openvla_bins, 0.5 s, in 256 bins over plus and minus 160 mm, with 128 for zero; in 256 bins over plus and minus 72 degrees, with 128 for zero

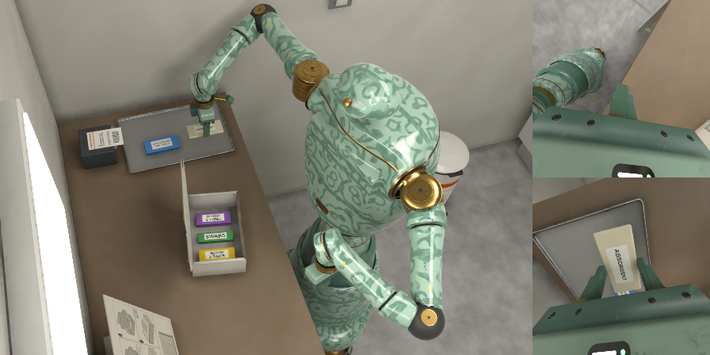R -212 -174 2094, -7 58 81, 28 79 -54, 55. L 158 305 1706, -1 64 76, -82 43 -37, 0. Base. Camera 1705, 5 -58 -81

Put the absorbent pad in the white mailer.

156 201 56 128 133 135 114 128 128 128 128 128 128 0 128 128 128
